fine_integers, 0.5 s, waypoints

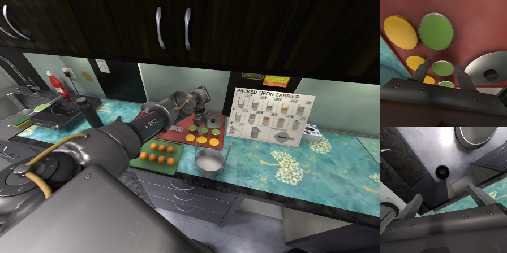R 355 -524 327, 0 0 -100, 0 100 0, 110. L 690 307 33, -1 -28 -96, 100 -1 0, 64. Base. Head 33 44. Camera 119 44 663, 61 39 -69, 54 -84 0
35532,-52374,32738,-2,-31415,-4,11000,68967,30654,3266,20828,20625,-2965,6389,0,0,0,5704,7680

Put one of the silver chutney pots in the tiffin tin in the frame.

35532,-52363,32737,-1,-31415,-3,11000,69001,30633,3254,20828,20622,-2959,4389,0,0,-1,5701,7681
